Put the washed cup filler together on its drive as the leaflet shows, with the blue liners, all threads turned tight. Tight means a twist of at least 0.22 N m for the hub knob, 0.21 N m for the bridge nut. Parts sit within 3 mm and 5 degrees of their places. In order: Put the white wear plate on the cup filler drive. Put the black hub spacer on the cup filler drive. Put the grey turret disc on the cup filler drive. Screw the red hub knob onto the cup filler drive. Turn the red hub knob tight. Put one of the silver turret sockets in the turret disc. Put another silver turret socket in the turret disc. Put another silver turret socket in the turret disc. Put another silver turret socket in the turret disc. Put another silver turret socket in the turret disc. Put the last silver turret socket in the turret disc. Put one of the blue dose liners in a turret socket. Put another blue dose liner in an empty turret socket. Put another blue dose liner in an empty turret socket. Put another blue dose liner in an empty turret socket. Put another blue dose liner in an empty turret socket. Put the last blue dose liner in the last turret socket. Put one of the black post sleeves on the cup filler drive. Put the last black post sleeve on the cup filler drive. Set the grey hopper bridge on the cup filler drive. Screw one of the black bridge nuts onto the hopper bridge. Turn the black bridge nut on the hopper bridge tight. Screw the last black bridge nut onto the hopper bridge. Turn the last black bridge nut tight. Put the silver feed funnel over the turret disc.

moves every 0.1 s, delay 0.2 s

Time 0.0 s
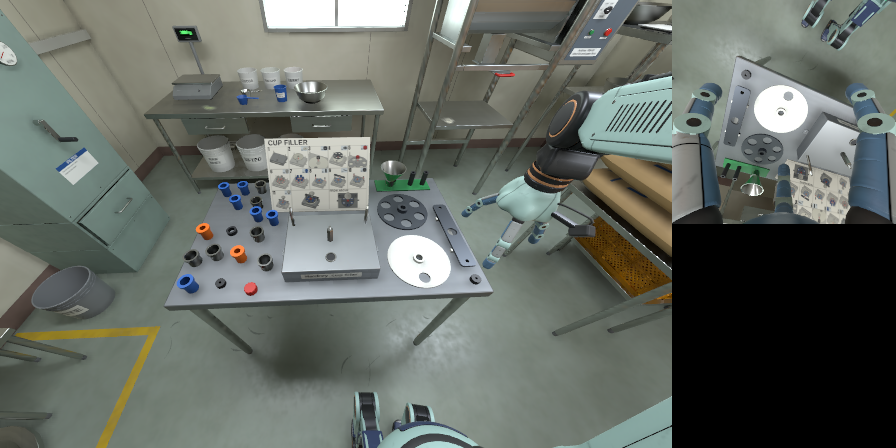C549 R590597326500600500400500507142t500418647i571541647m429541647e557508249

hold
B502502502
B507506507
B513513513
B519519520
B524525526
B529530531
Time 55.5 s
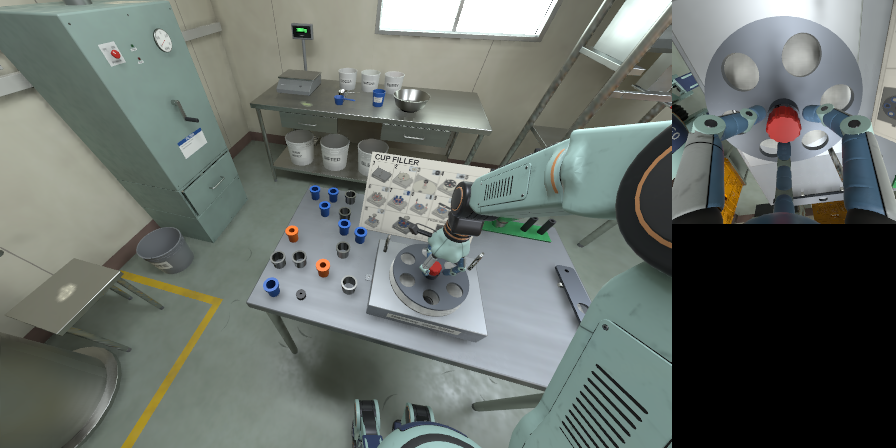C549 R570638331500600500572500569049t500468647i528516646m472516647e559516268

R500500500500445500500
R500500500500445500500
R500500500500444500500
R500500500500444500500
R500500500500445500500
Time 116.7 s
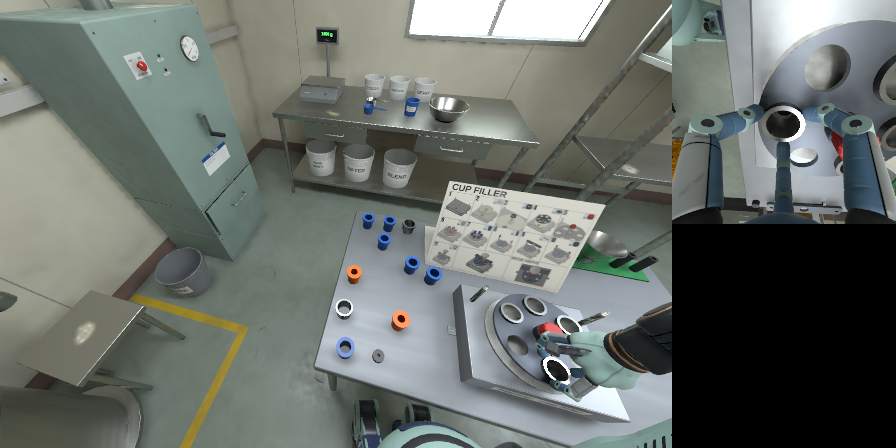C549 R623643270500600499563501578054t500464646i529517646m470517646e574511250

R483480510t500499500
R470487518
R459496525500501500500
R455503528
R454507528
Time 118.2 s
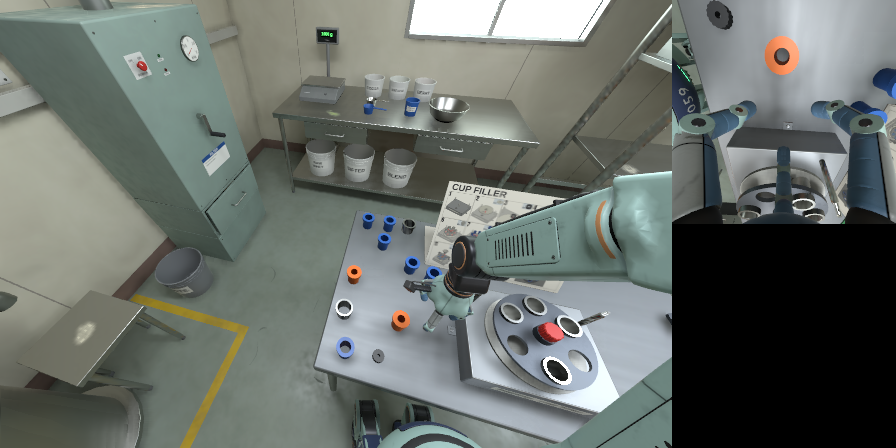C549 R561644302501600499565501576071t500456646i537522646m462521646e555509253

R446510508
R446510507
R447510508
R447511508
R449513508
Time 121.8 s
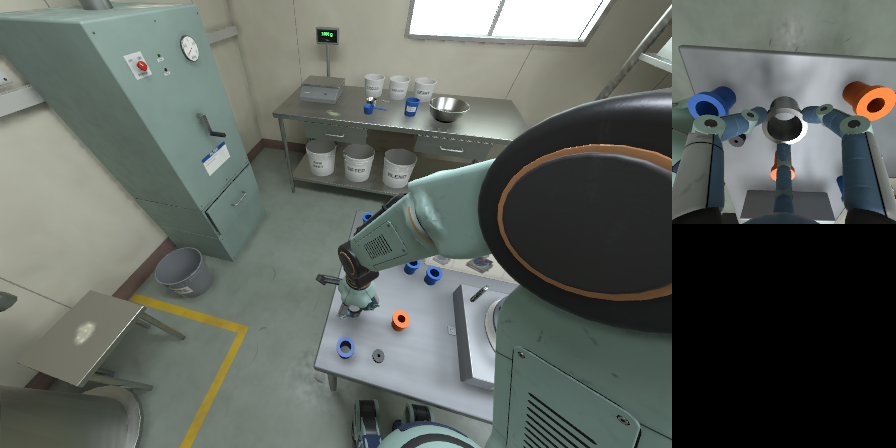C549 R515653310500600500566500575045t500470645i526516645m474515645e538518270

R549486486
R549487486
R549488486
R549488486500501499500
R549487486
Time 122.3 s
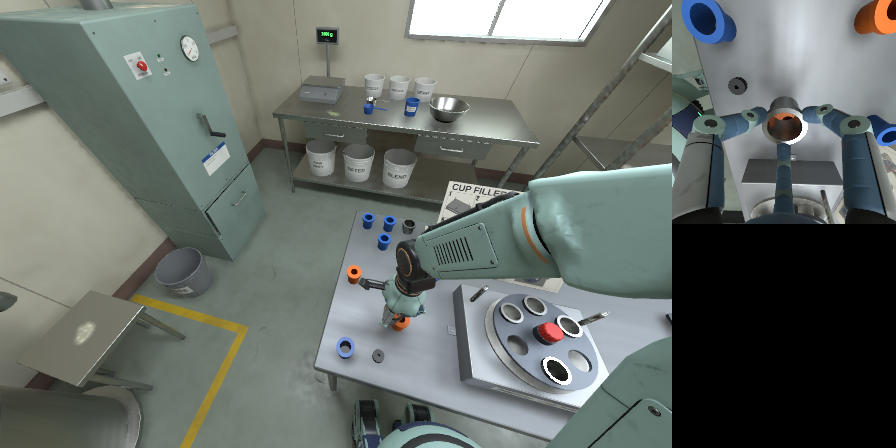C549 R541645302499600500567501575045t500470645i526516645m474515645e550510256

R549487486
R549487487
R549487487499501499500
R548487487i472482484m529486485
R548488486
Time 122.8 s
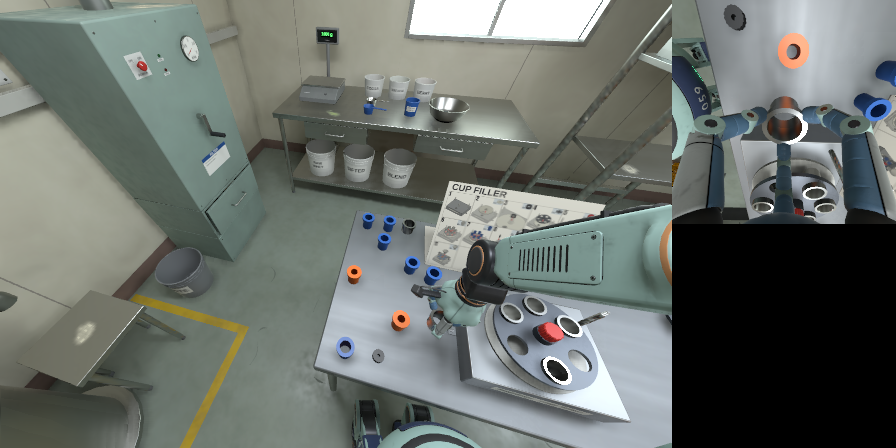C549 R567638295499600500567501574045t500470645i526516645m474515645e554507243

R549489486
R550490487
R548492487
R546496487499501499500
R540500490
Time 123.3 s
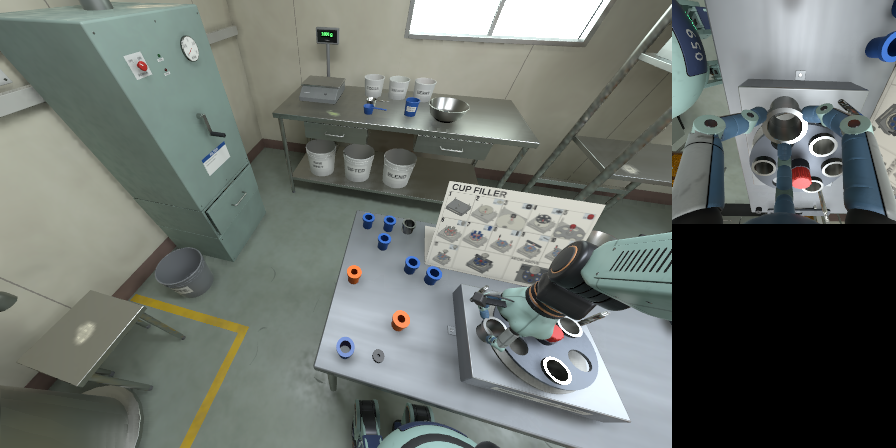C549 R594632287499600500568501573045t500470645i527515645m474516645e555506240

R529504493
R518504495
R508502498
hold
R500500500500500499500
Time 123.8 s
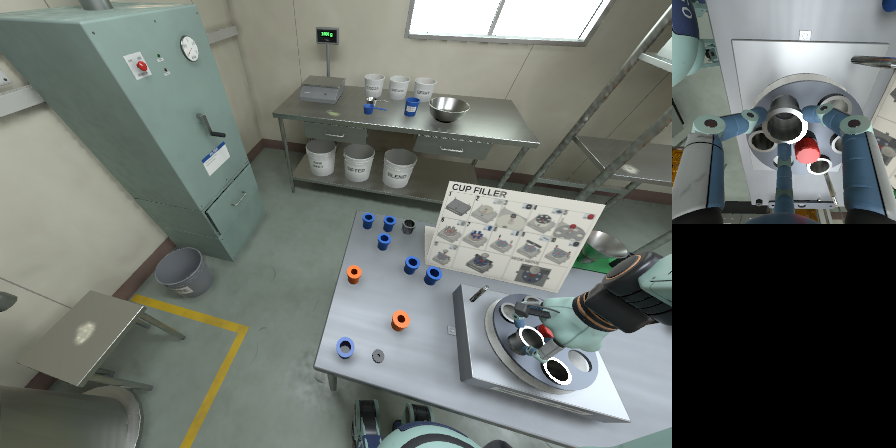C549 R609633283499600500568501573045t500470645i527515645m474516645e561508246

hold
hold
R500501500500500499500
R500504500
R500505500500500499500
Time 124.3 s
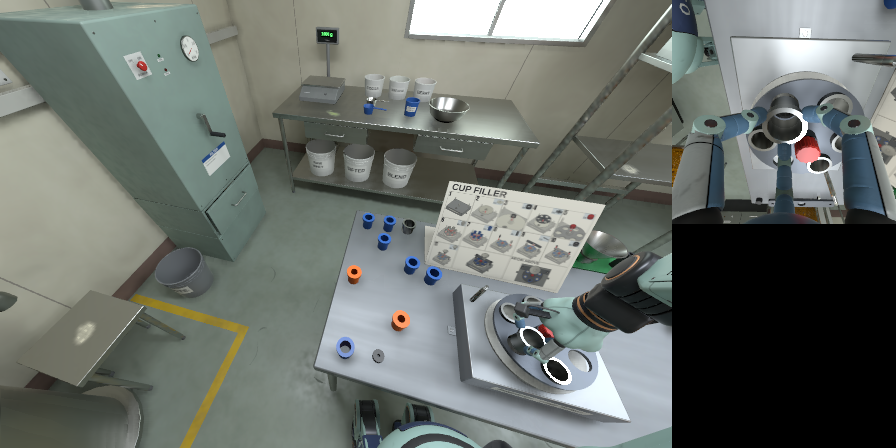C549 R610633283500600500568500573045t500470645i527515645m474516645e561508245

R500506500
R500507500
R500507500
R500509501
R500511501
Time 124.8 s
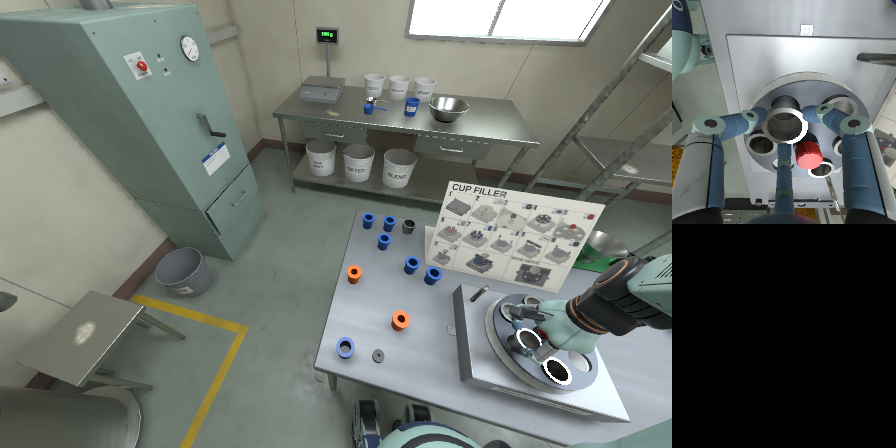C549 R610636283501600500568500573045t500470645i527515645m474516645e562508247

R500512500t500522491i470483484m528485485
R500512500
R499510499
R500506500
R500503500
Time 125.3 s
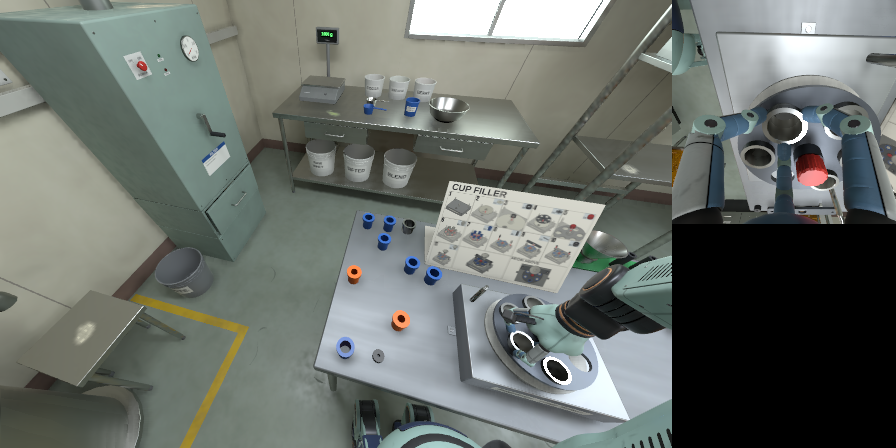C549 R610643283501600500568500573045t500470645i527515645m474515645e566510251

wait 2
Rt500517494i477487489m522489490
R500499500t500506498i492495497m508496497
Rt500499500i501500500m499500500
R500497500t500497500i502501500m497501500
R500493500t500495500i504502500m496502500
R500488500t500489500i509506500m490506500
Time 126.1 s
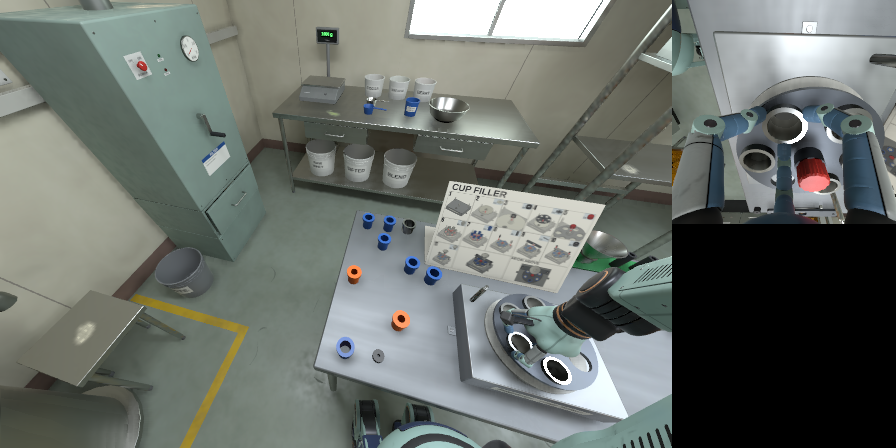C549 R610644283501600500568499573047t500469646i528516645m473516645e567510252

R499478502500498500500t500490501i508505501m491505501
R497469506500495500500t500494501
R490465516500492500500
R483468528500491501500
R477479539500491501500
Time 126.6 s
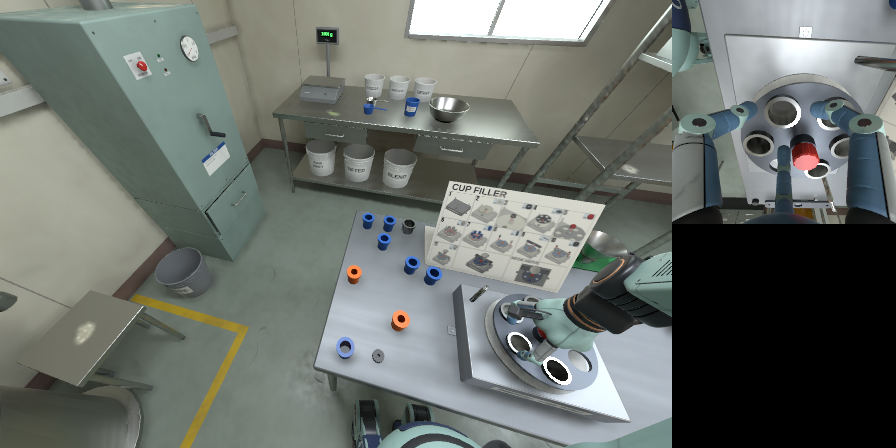C549 R609634284501600500566499575069t500457646i537521646m463521646e561508246

R474493545500491501500
R473503547500490500500
R472508548500490501500
R472510547500490501500
R472511547501491501500
